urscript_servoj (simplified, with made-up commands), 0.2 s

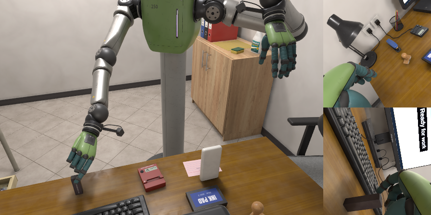R joints 57 -1 -66 30 -9 -20 27, 810 -36 66, 59 -29 -75, 69 66 29, 44, tips 15 6 124, 15 87 125, 6 44 75, -10 40 66, -22 39 60. L joints -12 76 37 123 63 -92 44, 421 481 361, 0 0 -100, -91 -42 0, 96, tips 15 12 123, 21 -106 124, 4 -106 125, -13 -107 122, -28 -104 102. Camera 1199 445 631, -79 -35 -50, -39 92 -3
right: servoj([1.0008, -0.0210, -1.1455, 0.5228, -0.1514, -0.3433, 0.4787])
right: rq_move(139)
right: set_thumb([0.015, 0.006, 0.124])
right: set_index([0.015, 0.087, 0.125])
right: set_middle([0.006, 0.044, 0.075])
right: set_ring([-0.010, 0.040, 0.066])
right: set_little([-0.022, 0.039, 0.060])
left: servoj([-0.2174, 1.3234, 0.6387, 2.1469, 1.0916, -1.6063, 0.7731])
left: rq_move(0)
left: set_thumb([0.015, 0.012, 0.123])
left: set_index([0.021, -0.106, 0.124])
left: set_middle([0.004, -0.106, 0.125])
left: set_ring([-0.013, -0.107, 0.122])
left: set_little([-0.028, -0.104, 0.102])

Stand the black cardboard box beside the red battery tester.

right: servoj([1.0161, -0.0295, -1.1912, 0.4886, -0.1583, -0.3248, 0.5317])
right: rq_move(138)
right: set_thumb([0.015, 0.007, 0.124])
right: set_middle([0.007, 0.044, 0.074])
right: set_little([-0.021, 0.039, 0.059])
